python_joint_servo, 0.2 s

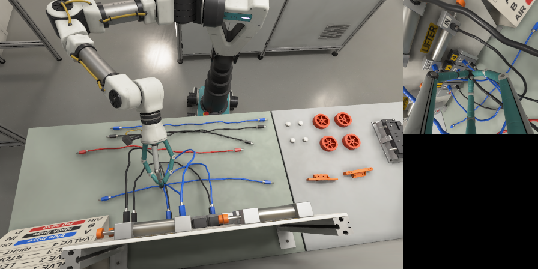R joints 112 65 -100 111 -113 53 44, 678 -221 178, 74 16 -65, -63 -14 -76, 8, tips 0 -12 196, 8 5 198, -8 5 198. Torso joints 292. Base. Camera 797 -125 904, -38 3 -93, -6 100 6
arm.servo_j([1.959, 1.132, -1.740, 1.946, -1.972, 0.934, 0.761])
arm.gripper.move(0.008)
arm.move_thumb(0.000, -0.012, 0.196)
arm.move_index(0.008, 0.005, 0.198)
arm.move_middle(-0.008, 0.005, 0.198)
torso.move(0.292)
base.move(0.000, 0.000, 0.000)

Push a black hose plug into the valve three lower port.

arm.servo_j([1.773, 1.067, -1.726, 2.051, -2.427, 0.869, 1.134])
arm.gripper.move(0.058)
arm.move_thumb(0.000, 0.013, 0.186)
arm.move_index(-0.042, -0.018, 0.164)
arm.move_middle(0.043, -0.017, 0.164)
